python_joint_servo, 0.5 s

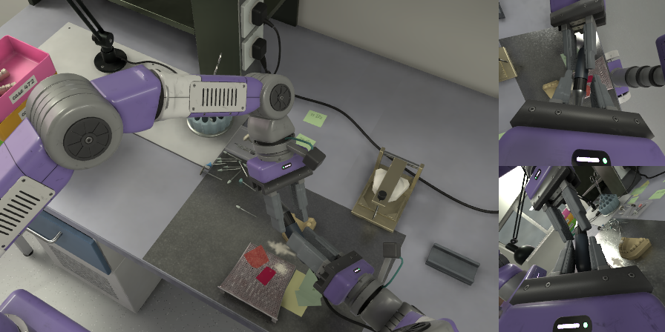R joints 39 53 5 100 62 77 57, 457 -176 133, 29 96 -3, 78 -25 -57, 29. L joints -27 64 -7 63 21 71 79, 471 -143 155, -35 -42 -84, -87 48 11, 36. Torso joints 225. Camera 55 -315 950, 49 30 -82, 50 -86 -1
right.servo_j([0.685, 0.918, 0.084, 1.748, 1.090, 1.338, 0.991])
right.gripper.move(0.029)
left.servo_j([-0.464, 1.116, -0.116, 1.103, 0.362, 1.239, 1.387])
left.gripper.move(0.036)
torso.move(0.225)

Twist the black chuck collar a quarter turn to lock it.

right.servo_j([0.685, 0.918, 0.085, 1.748, 1.091, 1.339, 0.991])
right.gripper.move(0.001)
left.servo_j([-0.463, 1.116, -0.116, 1.104, 0.362, 1.238, 1.387])
left.gripper.move(0.000)
